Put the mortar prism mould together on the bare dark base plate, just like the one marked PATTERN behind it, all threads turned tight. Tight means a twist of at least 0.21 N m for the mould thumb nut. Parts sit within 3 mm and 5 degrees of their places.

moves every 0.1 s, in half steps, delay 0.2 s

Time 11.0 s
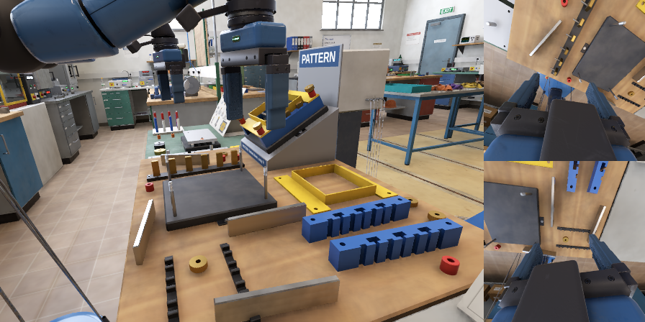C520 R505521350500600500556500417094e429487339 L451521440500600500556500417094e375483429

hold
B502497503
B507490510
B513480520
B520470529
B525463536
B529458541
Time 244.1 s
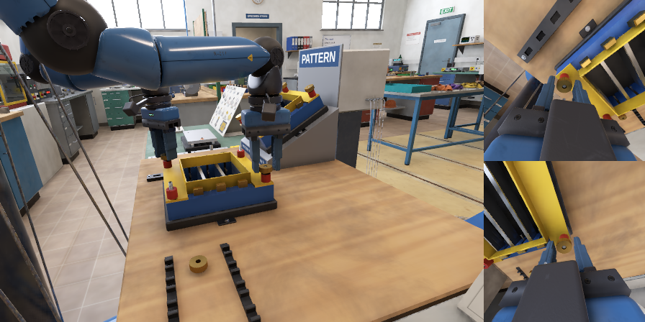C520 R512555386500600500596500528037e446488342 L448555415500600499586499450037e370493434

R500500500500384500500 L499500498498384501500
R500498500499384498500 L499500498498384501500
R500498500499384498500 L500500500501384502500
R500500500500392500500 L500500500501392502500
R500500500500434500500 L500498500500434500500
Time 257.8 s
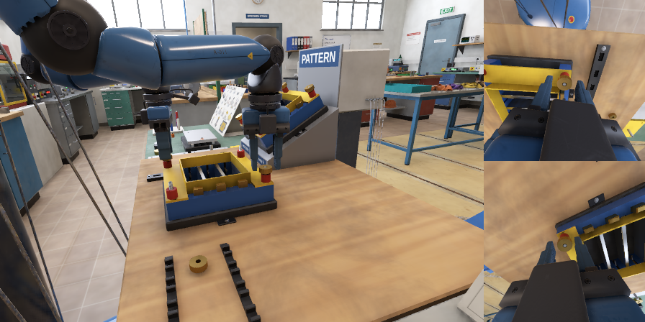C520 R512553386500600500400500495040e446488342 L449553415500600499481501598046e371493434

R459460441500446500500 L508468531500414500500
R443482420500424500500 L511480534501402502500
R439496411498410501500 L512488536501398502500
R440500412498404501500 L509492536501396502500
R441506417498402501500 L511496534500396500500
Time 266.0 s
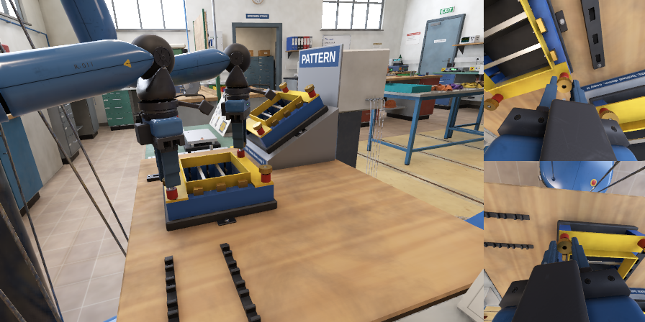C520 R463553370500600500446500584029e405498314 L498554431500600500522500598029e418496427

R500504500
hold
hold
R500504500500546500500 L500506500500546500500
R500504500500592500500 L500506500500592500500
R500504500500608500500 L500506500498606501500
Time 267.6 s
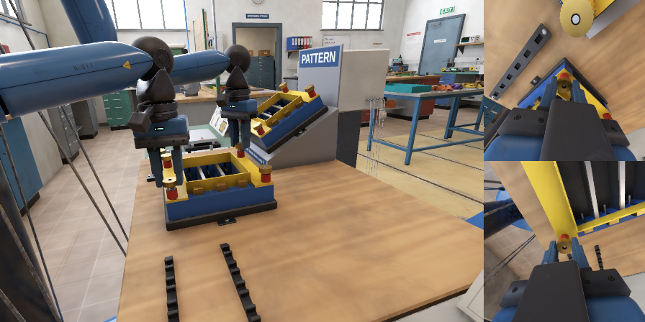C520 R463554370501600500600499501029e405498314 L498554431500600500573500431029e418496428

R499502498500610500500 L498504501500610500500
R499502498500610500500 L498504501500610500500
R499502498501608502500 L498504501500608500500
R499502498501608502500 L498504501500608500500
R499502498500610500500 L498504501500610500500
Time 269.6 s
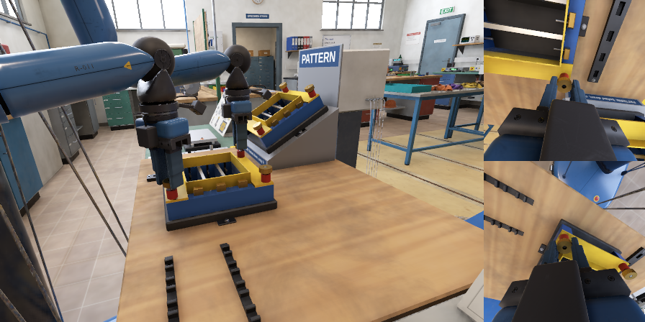C520 R463554370500600500417500555029e406498314 L498554431500600500475500597029e418496427

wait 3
R500500500500496500510 L500502500500498500510
R500502500500486500508 L500504500500488500508
R500502500500446500500 L500504500500446500500
R500502500500404500500 L500504500500404500500
R500502500500386500500 L501500502500386500500
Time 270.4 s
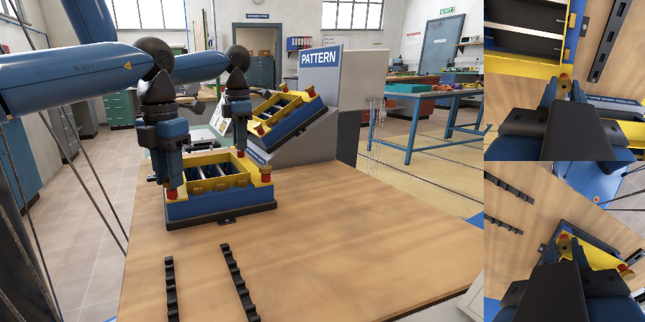C520 R463554370500600500414500552029e406498314 L498554431500600500471500596029e418496427

R500500500500384500500 L500498500500384500500
R499500498500384500500 L500498500500384500500
R499500498500384500500 L500500500500384500500
R500498500500384500500 L500500500500384500500
R500498500500384500500 L500500500500384500500
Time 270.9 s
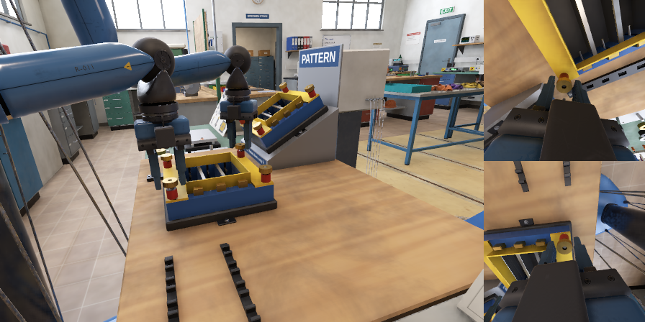C520 R463555370500600500412500453037e405498314 L498555431500600500403500525037e418496428

R500500500500382500500 L500500500501382502500
R500500500500384500500 L500500500501382502500
R500500500500384500500 L500500500500384500500
R500500500498384501500 L499500498500384500500
R500500500498384501500 L499498498500384500500
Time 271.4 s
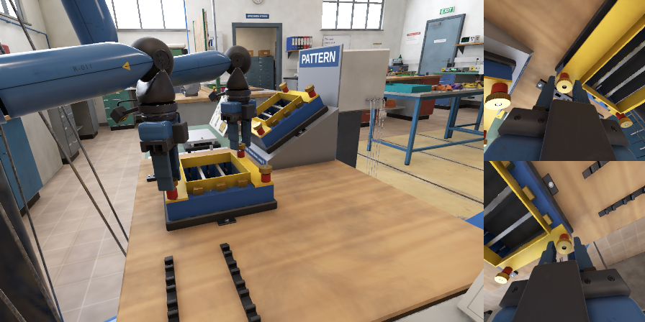C520 R463554370501600500504500400037e405498314 L498555431499600500436500423037e419496428

R500500500500384500500 L500498500500384500500
R500500500500384500500 L498500501500384500500
R500500500500382500500 L500500500500384500500
R500500500500382500500 L500500500500384500500
R500500500500384500500 L500500500500384500500
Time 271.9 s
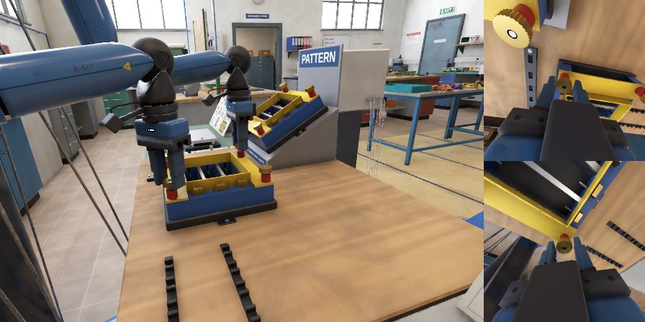C520 R463555370500600500591500460037e405498314 L498555431500600500541500409037e418496428

R500500500500384500500 L500500500500384500500
R500498500500384500500 L500500500500384500500
R500498500500384500500 L500500500500384500500
R500500500500384500500 L500500500500382500500
R500500500500384500500 L500498500500382500500
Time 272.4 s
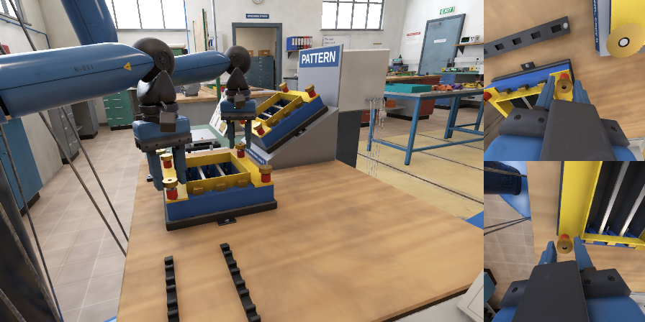C520 R463554370500600500576500565037e405498314 L498555431500600500600500497037e418496428

R500500500500384500500 L500498500500384500500
R500500500500382500500 L500500500500384500500
R498500501500392500500 L500500500500392500500
R498498501500434500500 L497500500500434500500
L497500500500478500500
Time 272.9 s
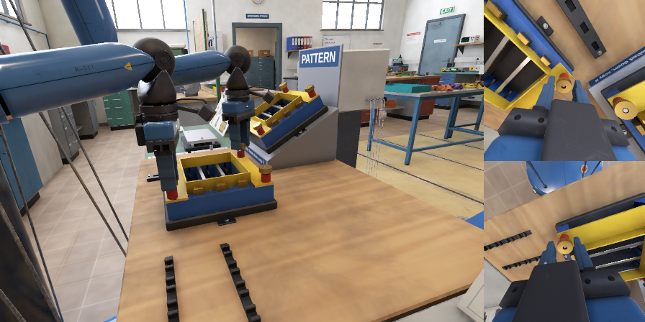C520 R463555370500600500474500597037e405498314 L498555431500600500546500589037e418496428

R500500500500496500500 L500500500
hold
hold
R500500500502504499463 L500500500500502500463
R499500498502512499500 L500498500500512500500
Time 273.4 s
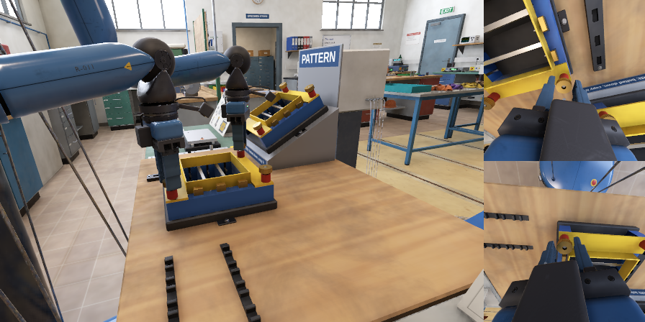C520 R463555370500600500446500584037e406498314 L498555431500600500518500598037e418496428

R499498498500552500500 L500498500500552500500
R500500500500596500500 L500500500500594500500
R500500500500612500500 L500500500502612499500
R502500499498616501500 L498500501502616499500
R502500499500618500500 L498500501500616500500
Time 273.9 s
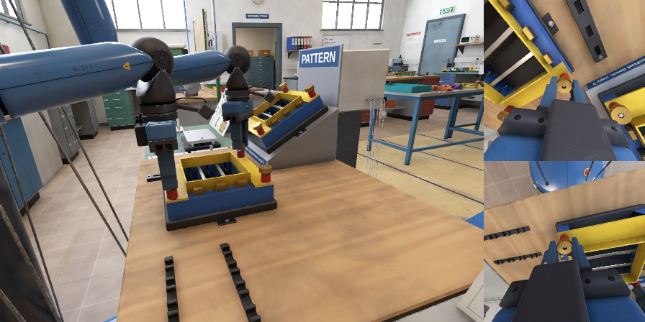C520 R462554370500600500484500599029e405498314 L498555431500600499554501584028e418496428

R500500497500616500500 L498500501500616500500
R500500497500616500500 L500500500500616500500
R500500497500618500500 L500500500500616500500
R500500497498616501500 L498500501500616500500
R500500497498616501500 L498500501500618500500
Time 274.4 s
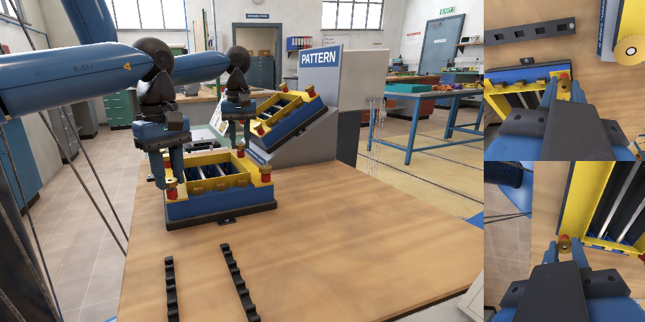C520 R463554370500600501582500558028e405498314 L498555431500600500599500488028e418496428

R500500497500618500500 L498500501500618500500
R499500498498618501500 L500500500500616500500
R499500498498616501500 L500500500500616500500
R499500498500616500500 L500500500500616500500
R499500498500616500500 L500500500500616500500
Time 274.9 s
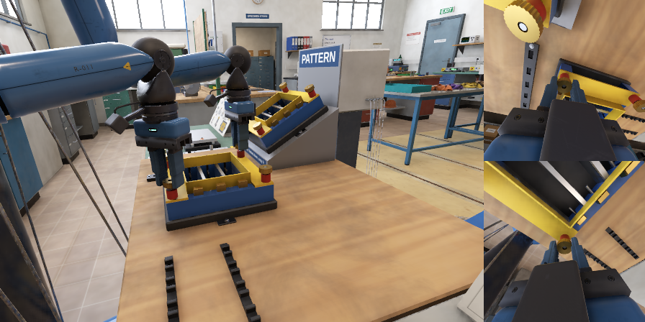C520 R463554370500600500587500451028e405498314 L498555431500600500533500405028e418496427

R499500498500616500500 L500500500500616500500
R499500498500616500500 L500500500500616500500
R499500498500618500500 L500500500500616500500
R499500498500618500500 L500500500500618500500
R499500498500616500500 L500500500500618500500
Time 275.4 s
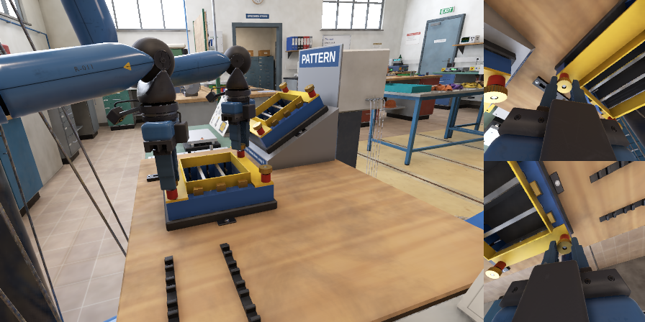C520 R463555370500600500495500400028e405498314 L498555431500600500429500429028e418496427

R499500498500616500500 L500500500500616500500
R499500498500616500500 L500500500498616501500
R500500500500618500500 L500500500498616501500
R500500500500618500500 L498500501500616500500
R500500500500616500500 L500500500500616500500
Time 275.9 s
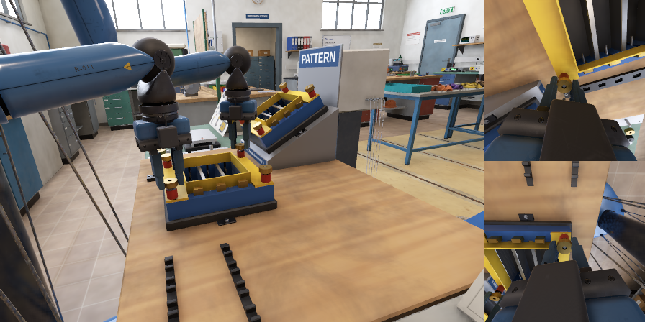C520 R463555370500600500408500462028e405498314 L498555431500600500406500533028e418496428

R500500500500608500500 L500500500500608500500
R500500500500566500500 L500500500500566500500
R500500500500522500500 L500500500500524500500
R500500500500504500500
hold
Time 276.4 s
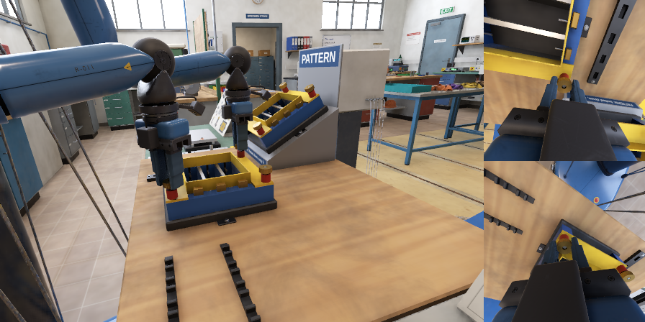C520 R463555370500600500416500554028e405498314 L498555431500600500472500596028e418496428

R500500500500500500510 L498500501500498500510
R500500500500498500509 L498500501500498500509
R500500500500488500500 L500500500500488500500
R500500500500448500500 L500500500500446500500
R500500500500406500500 L500500500500406500500
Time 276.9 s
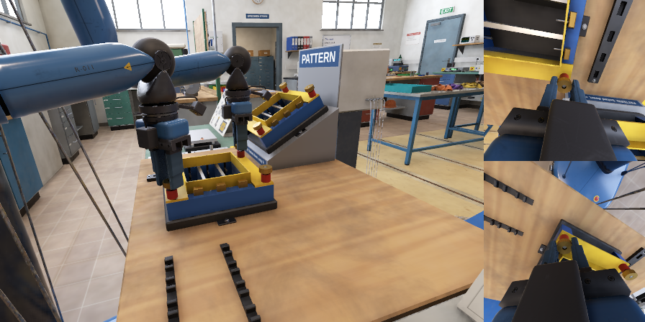C520 R463555370500600500416500554028e405498314 L498555431500600500473500596028e418496428

R500500500500386500500 L500500500500388500500
R500500500500382500500 L500500500500384500500
R500500500500384500500 L500500500500384500500
R500500500500384500500 L498500501500382500500
R500500500500384500500 L498500501500384500500
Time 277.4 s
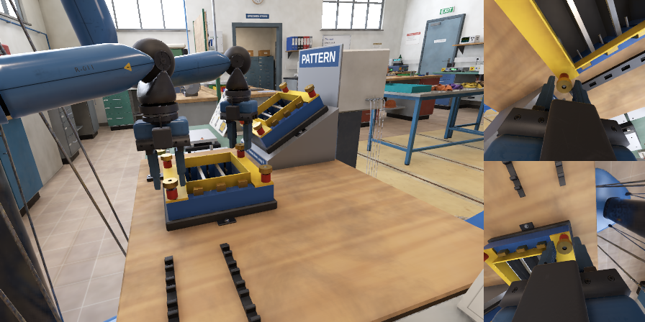C520 R463555370500600500407500464037e405498314 L498555431500600500406500535037e418496428

R500500500500384500500 L500500500500384500500
R500498500500384500500 L500500500501384502500
R500498500500384500500 L500498500501384502500
R500500500500384500500 L500498500500384500500
R499500498500382500500 L500500500500382500500
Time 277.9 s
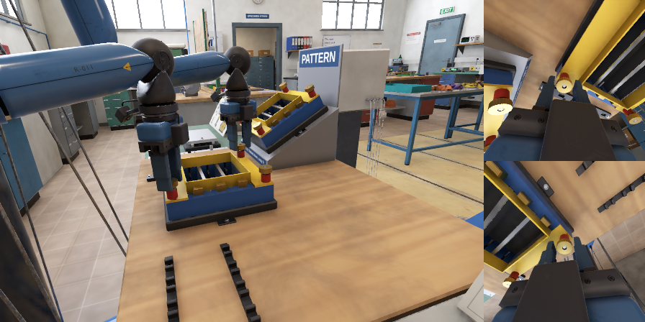C520 R463555370500600500492500400037e405498314 L498555431499600500428500431037e418496428

R499500498498384501500 L499500498500384500500
R500500500498384501500 L499500498500384500500
R500500500500384500500 L500500500500384500500
R500500500500384500500 L500500500500384500500
R500500500500384500500 L500498500500384500500
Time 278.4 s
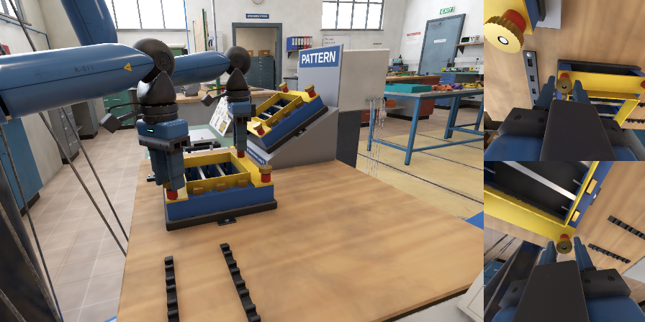C520 R463555370500600500586500449037e405498314 L498555431499600500531500405037e418496427

R500498500500384500500 L500500500500384500500
R500498500500384500500 L500500500500382500500
R500500500500382500500 L500500500500382500500
R500500500500382500500 L500498500500384500500
R500500500500384500500 L500498500500384500500
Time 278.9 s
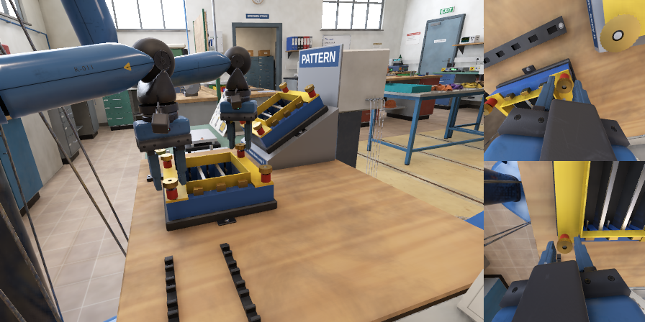C520 R463555370500600500583500556037e405498314 L498555431499600500599501487037e418496428

R500500500500384500500 L500500500502384499500
R498500501500384500500 L500500500500384500500
R498498501500384500500 L499500498500384500500
R500498500500392500500 L500500500500392500500
R500500500500434500500 L500500500500434500500
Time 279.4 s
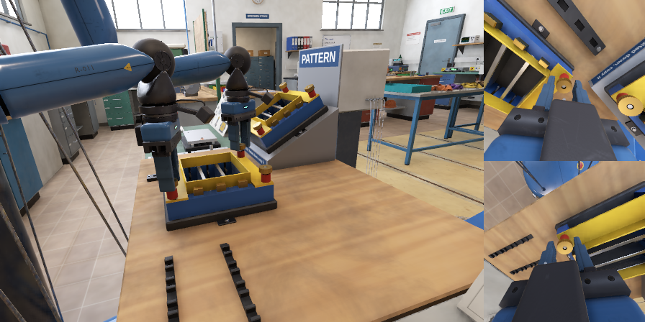C520 R463555370500600500486500599037e405498314 L498555431500600500555500583037e418496428

R500500500500478500500
L500500500500496500500
hold
hold
R500500500500502500463 L500498500500504500463
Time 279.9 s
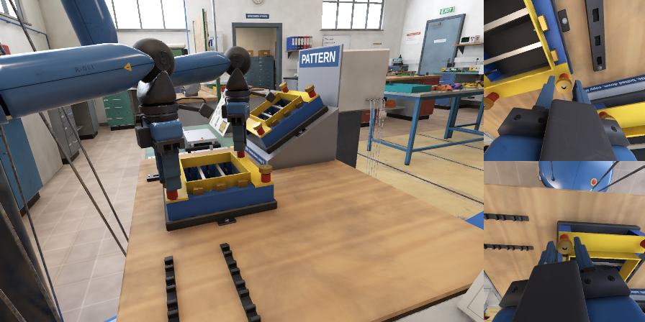C520 R463555370500600500448500585037e405498314 L498555431500600500517500599037e418496428

R500500500500512500500 L500498500500514500500
R500500500500552500500 L500500500500552500500
R500500500500594500500 L498500501500594500500
R499500498500612500500 L498500501500612500500
R499500498500616500500 L498500501500616500500
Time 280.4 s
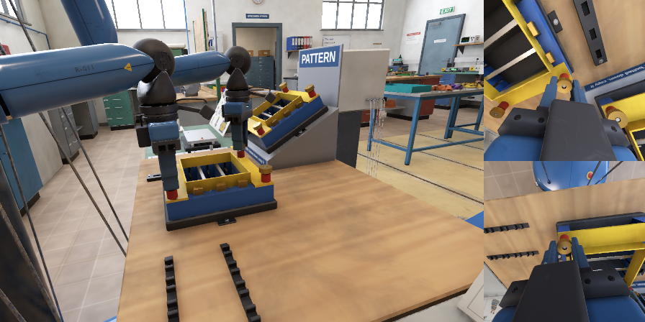C520 R463555370500600500474500596028e405498314 L498555431500600500544500590029e418496428

R499500498500616500500 L498500501500618500500
R499500498500616500500 L498500501500616500500
R499500498500618500500 L498500501500616500500
R499500498500618500500 L498500501500618500500
R499500498500616500500 L498500501500618500500
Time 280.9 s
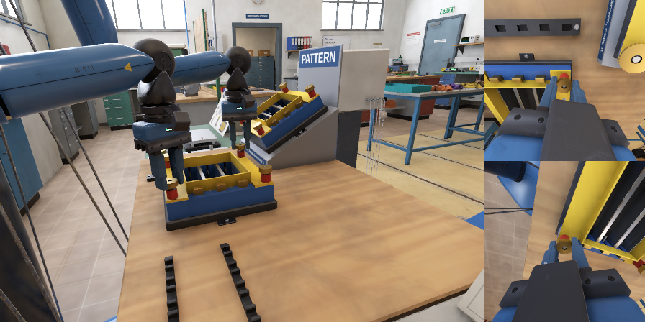C520 R463555370500600500575500566028e405498314 L498555431500600500600500500029e418496428

R499500498500616500500 L498500501500616500500
R499500498500616500500 L500500500500616500500
R499500498500616500500 L500500500500616500500
R499500498500616500500 L500500500500616500500
R499500498500616500500 L500500500500618500500
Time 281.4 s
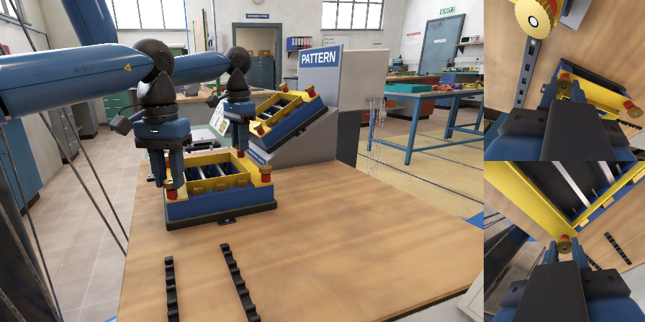C520 R463555370500600500592500462028e405498314 L498555431499600500543500410029e418496427

R499500498500616500500 L500500500500618500500
R499500498500618500500 L500500500500616500500
R499500498500618500500 L500500500498616501500
R499500498500616500500 L500500500498618501500
R499500498500616500500 L500500500500618500500
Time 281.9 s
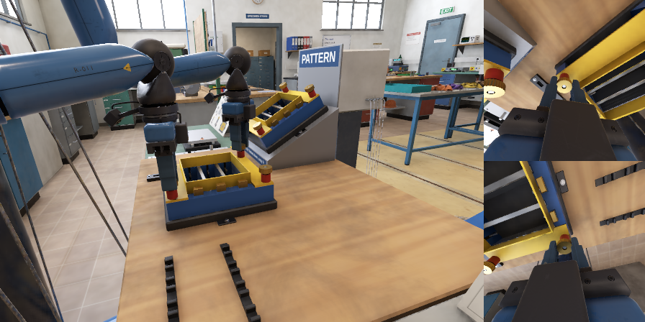C520 R463555370500600500505500400028e405498314 L498555431500600501437500422029e418496427

R499500498500616500500 L500500500500616500500
R499500498500616500500 L500500500500616500500
R499500498500616500500 L500500500500616500500
R499500498500616500500 L500500500498616501500
R499500498500616500500 L500500500498616501500
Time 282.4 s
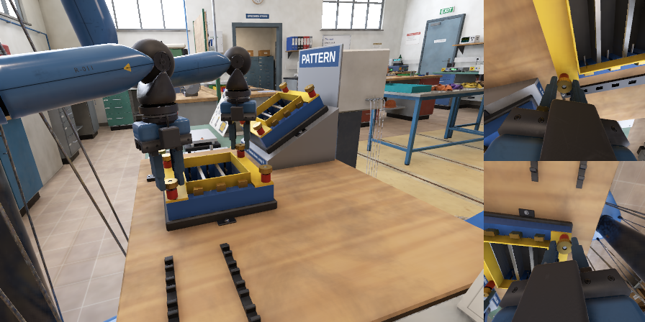C520 R463555370500600500413500452028e405498314 L498555431500600500403500523028e418496427

R499500498500616500500 L500500500500616500500
R499500498500608500500 L498500501500610500500
R499500498500568500500 L498500501500568500500
L498500501500522500500
hold
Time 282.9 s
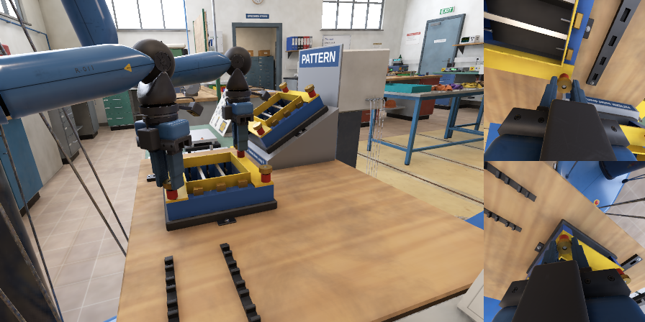C520 R463555370500600500414500551028e405498314 L498555431499600500471500596028e419496428

R499500498500500500500
hold
R499500498500498500510 L498500501500498500510
R499500498500496500509 L498500501500498500508
R499500498500488500500 L498500501500488500500
R500500500500448500500 L500500500500446500500
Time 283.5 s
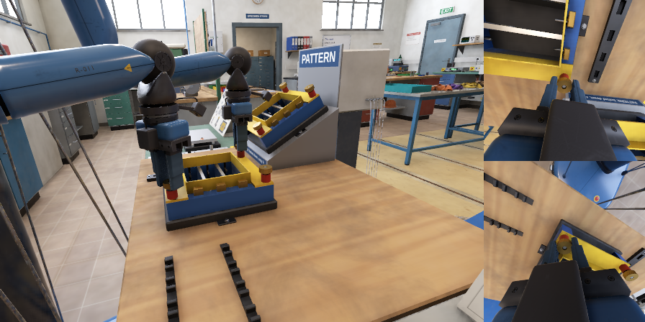C520 R463555370500600500416500555028e405498314 L498555431499600500475500597030e419496428

R500498500500404500500 L499500498500404500500
R500498500500386500500 L500498500500386500500
R500500500500384500500 L500498500500384500500
R500500500500384500500 L502500499502384499500
R500500500500384500500 L500500500502384499500
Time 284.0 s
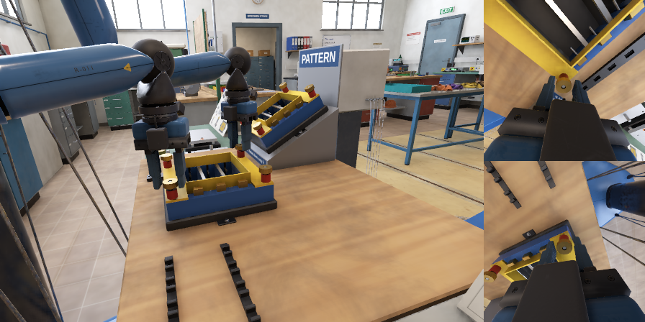C520 R463555370500600500401500485037e405498314 L498555431499600500417500555036e418496428

R500500500501384502500 L499500498500384500500
R500500500501384502500 L500500500500384500500
R500498500500384500500 L500500500500384500500
R500498500500384500500 L500500500500382500500
R500500500500384500500 L500500500500382500500
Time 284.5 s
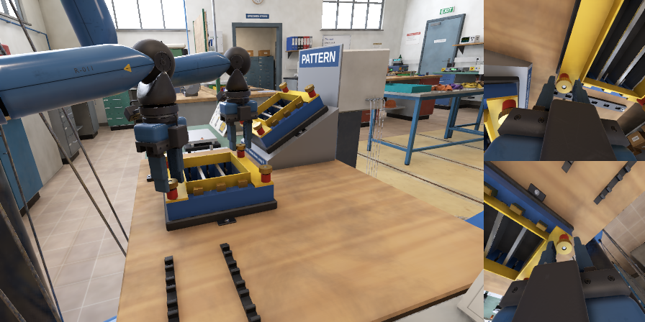C520 R463555370500600500470500405037e405498314 L498555431500600500414500449036e418496427

R500500500500384500500 L500498500500384500500
R500500500500384500500 L500498500500384500500
R500500500500384500500 L500500500500384500500
R500500500500382500500 L498500501500384500500
R500500500500382500500 L500500500500384500500
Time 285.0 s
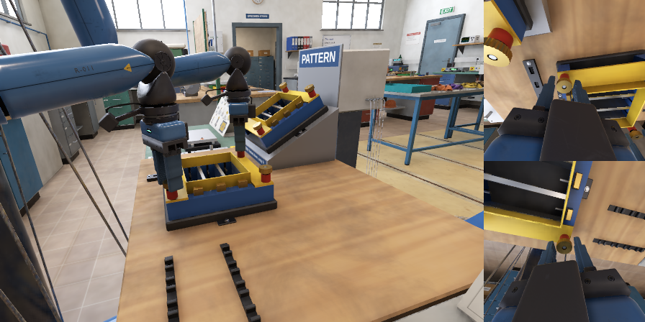C520 R463555370500600500573500432037e405498314 L498555431500600500509500400036e418496427

R500498500500384500500 L499500498500384500500
R500498500500384500500 L499498498500384500500
R500500500500384500500 L500498500500384500500
R500500500500384500500 L500500500500384500500
R500500500500384500500 L500500500500384500500
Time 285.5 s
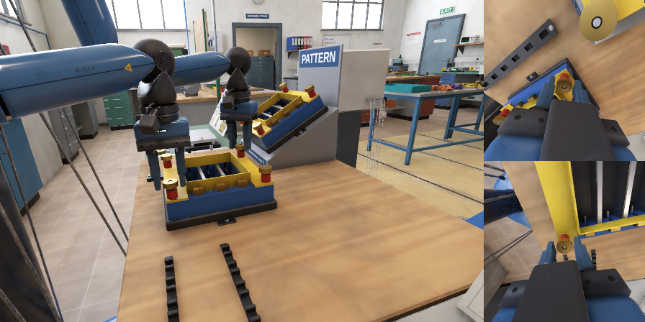C520 R463555370500600500593500537037e405498314 L498555431499600500593501464036e418496427

R500500500500384500500 L500500500502382499500
R498500501502384499500 L500500500502382499500
R498498501502384499500 L500500500500384500500
R499498498500384500500 L498498501500384500500
R500500500500392500500 L500498500500392500500
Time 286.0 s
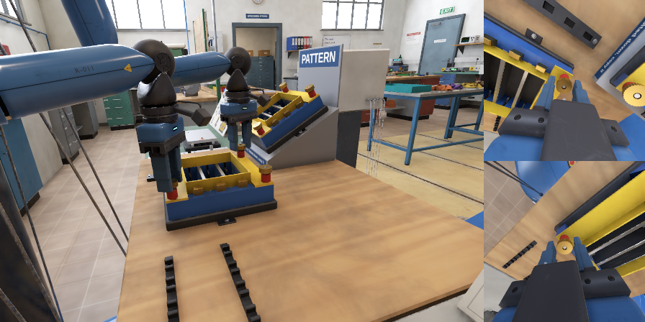C520 R463555370500600500508500600037e405498314 L498555431499600500572500569036e418496427

R500500500500434500500 L500500500500434500500
R500500500500478500500 L500500500500478500500
hold
hold
R500500500500502500463 L500500500500502500463
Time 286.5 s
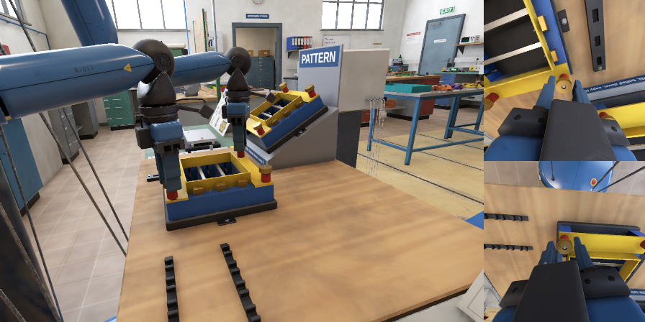C520 R463555370500600500447500585037e405498314 L498555431499600500517500599036e419496428

R500500500500512500500 L500500500500512500500
R500498500500552500500 L500500500500554500500
R500498500500596500500 L500500500500596500500
R500498500500614500500 L500500500499612498500
R502498499500616500500 L500498500499616498500
R502498499500616500500 L500498500500616500500
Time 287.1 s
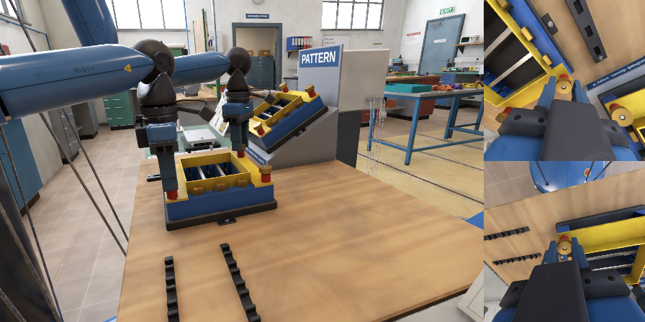C520 R462555370500600500484500599028e405498314 L498555431499600500554501584029e419496428

R500498497500618500500 L500498500500616500500
R500498497500618500500 L500498500500616500500
R500498497500616500500 L500498500500616500500
R500498497500616500500 L500498500500616500500
R500498497500618500500 L500498500500618500500
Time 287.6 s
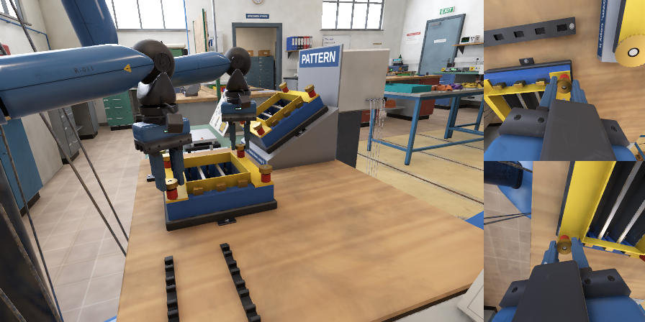C520 R463555370500600500582500557028e405498314 L498555431499600500599501488029e418496428

R500500497498616501500 L498498501500618500500
R499500498498616501500 L498498501500616500500
R499500498500618500500 L498498501500616500500
R499500498500616500500 L498498501500616500500
R499500498500616500500 L498498501500618500500
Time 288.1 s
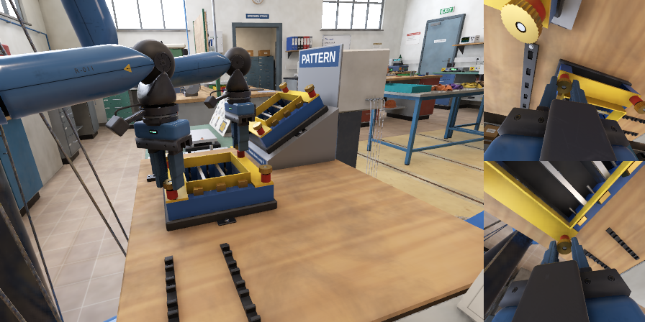C520 R463555370500600500587500451028e405498314 L498555431500600500533500405029e418496427

R499500498500616500500 L498498501498616501500
R499500498500616500500 L498498501498616501500
R499500498500618500500 L498500501500616500500
R499500498500618500500 L498500501500616500500
R499500498500616500500 L498500501500618500500
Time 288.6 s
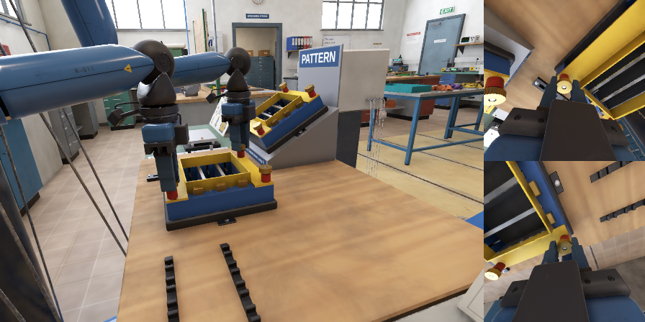C520 R463555370500600500494500400028e405498314 L498556431500600500429500430029e418496427

R499500498500616500500 L498500501500618500500
R499500498500616500500 L498500501500616500500
R499500498500616500500 L498500501500616500500
R500500500500618500500 L498500501500616500500
R500500500500618500500 L498500501500618500500
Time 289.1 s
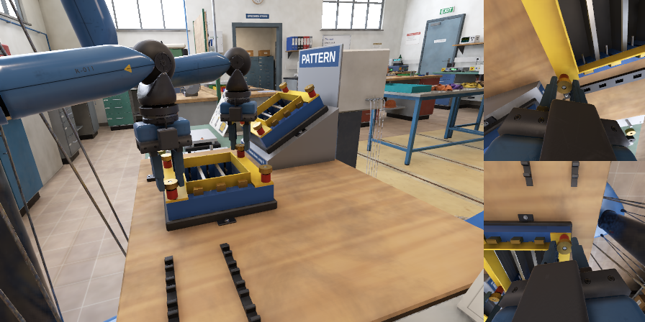C520 R463555370500600500408500462028e405498314 L498556431500600500406500534029e418496428

R500500500500608500500 L500500500500608500500
R500500500500566500500 L500500500500566500500
R500498500500522500500 L500498500500524500500
hold
hold
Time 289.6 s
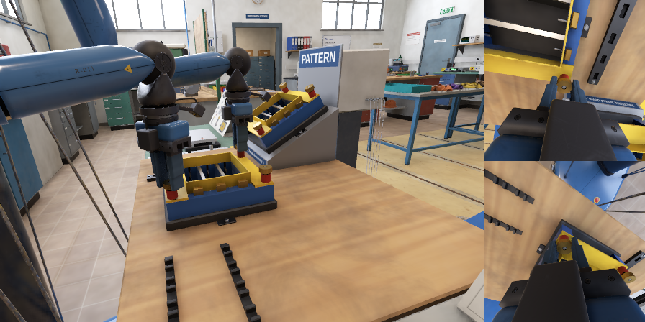C520 R463556370500600500416500554028e405498314 L498556431500600500473500596029e418496427

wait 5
R500498500500498500510 L500496500500498500510
R500498500500490500509 L500496500500488500508
R500498500500450500500 L500496500500448500500
R500498500500406500500 L500496500500406500500
R500500500500388500500 L498500501500388500500
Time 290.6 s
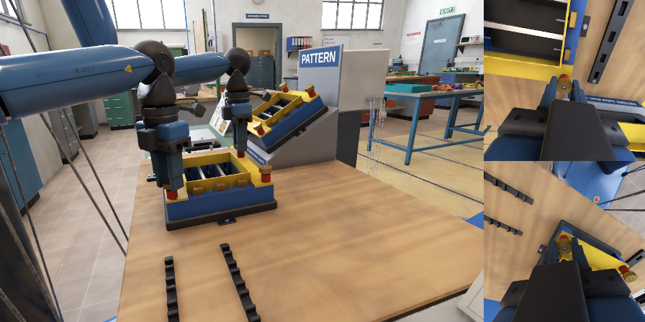C520 R463555370500600500415500552034e405498314 L498556431500600500471500596029e418496427

R500500500500386500500 L498502501500384500500
R500500500500386500500 L500500500500384500500
R499498498500386500500 L500500500500384500500
R499498498500386500500 L500500500500386500500
R500500500500386500500 L499500498500386500500
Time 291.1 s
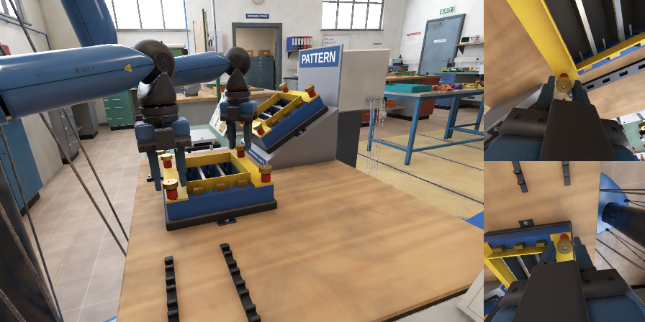C520 R463555370500600500410500455037e405498314 L498555431500600500403500526037e418496428

R498500501500386500500 L499500498500384500500
R498500501500386500500 L500500500500384500500
R500500500500386500500 L500498500500386500500
R500500500498386501500 L500498500500386500500
R500500500498386501500 L500500500500384500500
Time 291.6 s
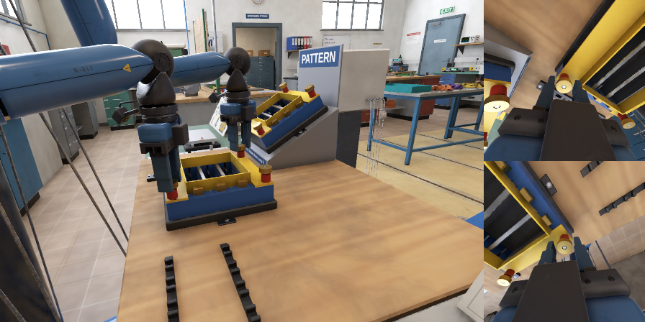C520 R463555370500600500499500400037e405498314 L498555431500600500434500425037e418496427

R500500500500386500500 L500500500500384500500
R500498500500386500500 L500500500500384500500
R500498500500386500500 L498500501500384500500
R500500500500386500500 L498498501500386500500
R500500500500386500500 L500498500500386500500
